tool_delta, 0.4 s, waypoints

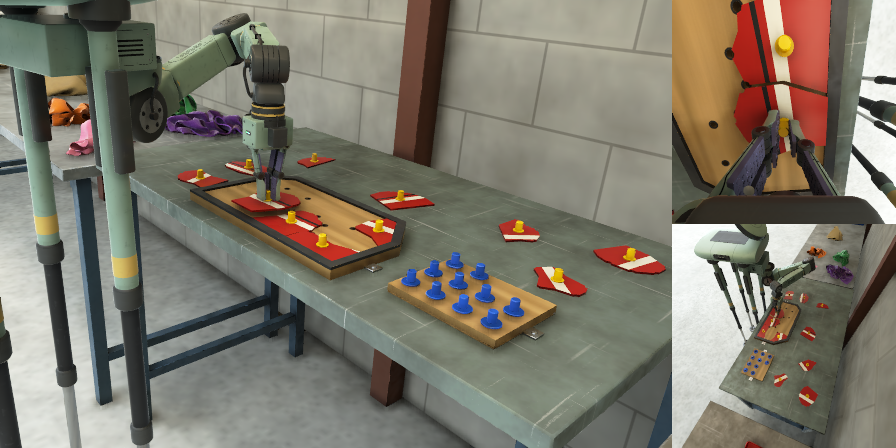R -115 390 1130, 0 100 0, -81 0 -59, 11. Base. Camera 446, 2 37 93, 100 -6 0

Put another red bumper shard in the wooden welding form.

R500500507500500500489 B500500500
